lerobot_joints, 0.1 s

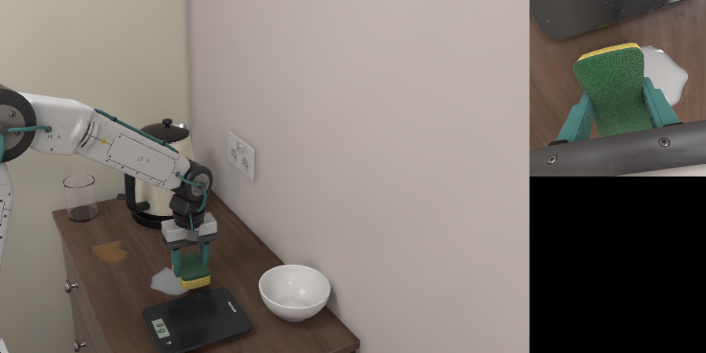R joints -11 12 115 0 54 -68, 725 62 39, 0 0 -100, -98 19 0, 52. Camera 231 -874 780, 54 72 -44, 81 -58 3
{"j1.pos": -10.6, "j2.pos": 11.6, "j3.pos": 114.7, "j4.pos": 0.1, "j5.pos": 53.7, "j6.pos": -68.4, "grip.pos": 47}

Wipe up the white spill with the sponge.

{"j1.pos": -10.8, "j2.pos": 12.3, "j3.pos": 116.0, "j4.pos": 0.1, "j5.pos": 51.8, "j6.pos": -68.2, "grip.pos": 45}
